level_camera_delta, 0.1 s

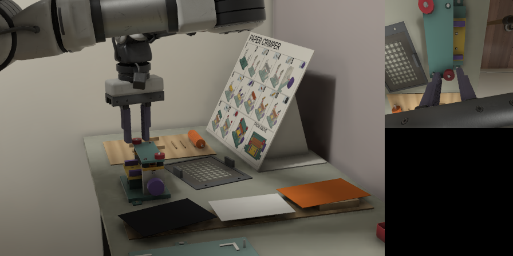R -127 370 1275, -1 100 0, -90 -1 -43, 28. Base. Camera 1191, -1 27 96, 100 3 0

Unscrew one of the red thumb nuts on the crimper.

R500500500500525500500
